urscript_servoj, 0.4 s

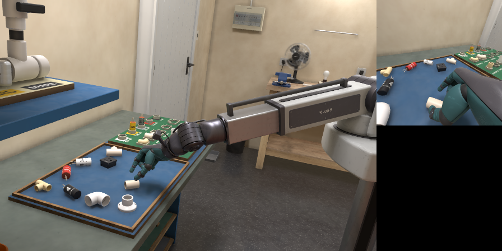R joints -19 76 148 -46 -46 117, 789 161 867, 50 27 -82, 47 -88 0, 20, tips 15 21 122, 15 75 123, 7 36 86, -8 31 79, -18 32 70. Torso joints 678. Base. Camera 622 1097 1337, 1 -95 -30, -99 -5 11
servoj([-0.3323, 1.3223, 0.148, -0.8021, -0.8099, 2.0364])
rq_move(200)
set_thumb([0.015, 0.021, 0.122])
set_index([0.015, 0.075, 0.123])
set_middle([0.007, 0.036, 0.086])
set_ring([-0.008, 0.031, 0.079])
set_little([-0.018, 0.032, 0.070])
set_torso([0.678])
set_base([0.000, 0.000, 0.0000])

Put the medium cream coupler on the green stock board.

servoj([-0.3321, 1.2854, 0.154, -0.8328, -0.7908, 2.0821])
set_ring([-0.008, 0.031, 0.077])
set_little([-0.017, 0.032, 0.070])
set_base([0.000, 0.000, -0.0001])
